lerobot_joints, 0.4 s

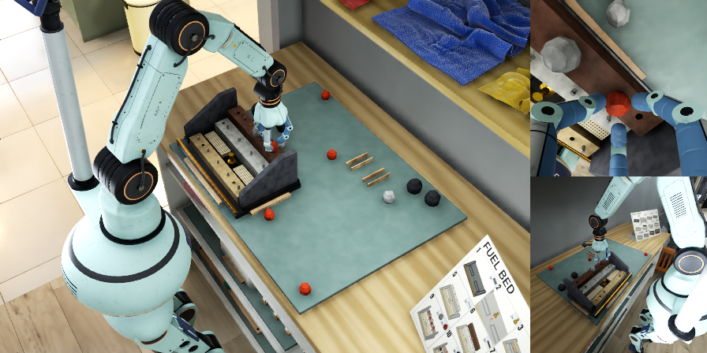R joints -8 22 115 0 37 83, 435 64 131, 1 1 -100, 26 -97 -1, 32, tips 0 -24 146, 21 12 146, -22 12 146. Torso joints 309. Base. Camera -273 -1142 1436, 34 61 -72, 85 -53 -5
{"j1.pos": -8.0, "j2.pos": 22.3, "j3.pos": 114.6, "j4.pos": -0.2, "j5.pos": 37.2, "j6.pos": 83.3, "grip.pos": 23, "thumb_x.pos": 0.0, "thumb_y.pos": -23.6, "thumb_z.pos": 146.3, "index_x.pos": 20.9, "index_y.pos": 12.0, "index_z.pos": 146.3, "middle_x.pos": -21.6, "middle_y.pos": 12.4, "middle_z.pos": 145.9, "t1.pos": 308.9, "forward.pos": 0.0, "left.pos": 0.0, "turn_left.pos": 0.0}

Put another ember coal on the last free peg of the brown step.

{"j1.pos": -4.6, "j2.pos": 28.5, "j3.pos": 100.8, "j4.pos": 0.4, "j5.pos": 45.2, "j6.pos": 78.9, "grip.pos": 36, "thumb_x.pos": 0.0, "thumb_y.pos": -34.3, "thumb_z.pos": 146.3, "index_x.pos": 29.7, "index_y.pos": 16.9, "index_z.pos": 146.3, "middle_x.pos": -28.9, "middle_y.pos": 17.0, "middle_z.pos": 145.9, "t1.pos": 308.9, "forward.pos": 0.0, "left.pos": 0.0, "turn_left.pos": 0.0}
